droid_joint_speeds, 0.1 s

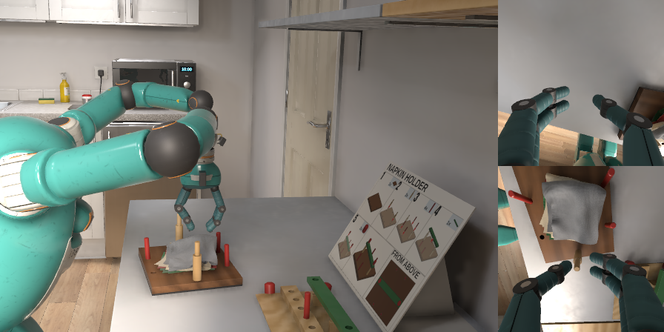R joints 128 67 -78 118 108 -88 81, 430 -116 146, 0 1 -100, 100 -1 0, 26, tips 0 -22 145, 12 21 147, -12 21 147. L joints 128 90 -88 112 -72 89 -26, 471 289 145, -1 0 -100, 26 -97 0, 34, tips 0 26 146, 12 -25 147, -12 -25 146. Torso joints 358. Base. Camera 295 -1336 559, 19 96 -22, 98 -19 3

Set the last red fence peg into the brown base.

[-0.21, 0.36, 0.02, -0.35, -0.10, -0.11, -0.73, 0.80, 0.000, 0.000, 0.000, 0.000, 0.000, 0.000, 0.000, 0.000, 0.000, 0.00, 0.00, 0.00, 0.00, 0.00, 0.00, 0.00, 0.73, 0.000, 0.000, 0.000, 0.000, 0.000, 0.000, 0.000, 0.000, 0.000, 0.000, 0.000, 0.000, 0.00]
